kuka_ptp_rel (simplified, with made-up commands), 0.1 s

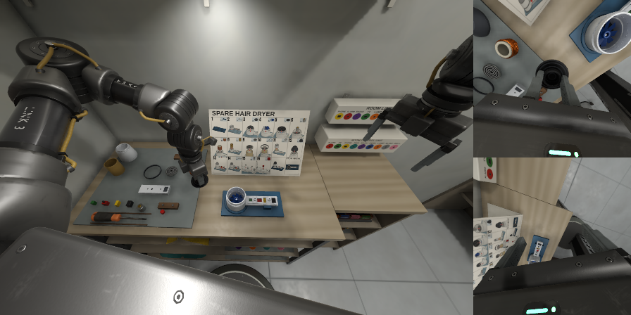R joints 141 35 -133 110 -68 34 -157, 485 -310 341, 0 0 -100, -73 -69 0, 110. L joints 104 33 -114 127 -70 0 136, 421 225 137, 0 0 -100, -72 -70 0, 34. Torso joints 748. Base. Camera 126 17 641, 64 14 -76, 21 -98 0

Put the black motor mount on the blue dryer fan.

L: PTP_REL {A1 -0.41, A2 -3.77, A3 1.30, A4 -0.77, A5 -0.21, A6 0.45, A7 3.21}
L: GRIP(29.2)
